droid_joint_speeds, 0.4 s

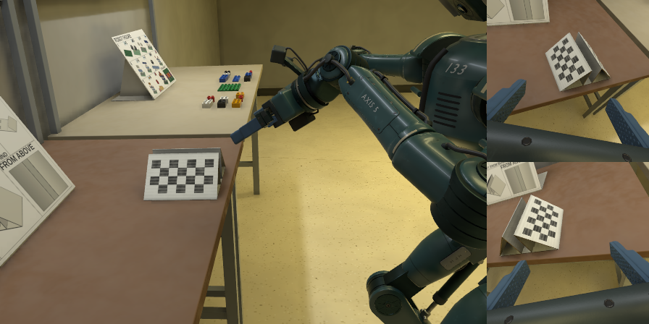R joints 84 56 -82 131 35 -67 -103, 511 -146 110, 84 22 -50, 20 -98 -9, 110. L joints 76 56 -57 125 62 -68 -141, 510 151 172, 73 -38 -57, -47 -88 -1, 110. Torso joints 285. Base. Camera 456 958 414, 9 -93 -36, -100 -8 -4

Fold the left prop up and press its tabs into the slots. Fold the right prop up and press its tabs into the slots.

done
